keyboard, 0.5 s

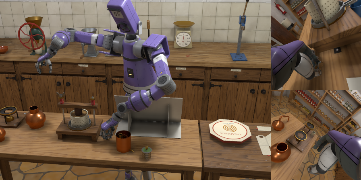R -621 796 1959, -1 100 2, -100 -1 3, 54, tips 15 12 124, 24 81 126, 6 81 125, -10 40 66. L -191 1105 1628, 0 100 0, 97 0 25, 11, tips 15 -31 124, 24 -56 125, 6 -58 125, -10 -40 61. Base. Camera 1959, -1 43 90, 100 2 0

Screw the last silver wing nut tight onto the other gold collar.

L> a5 r18 s11 x11 middle 0 -1 0 ring 0 -1 -5
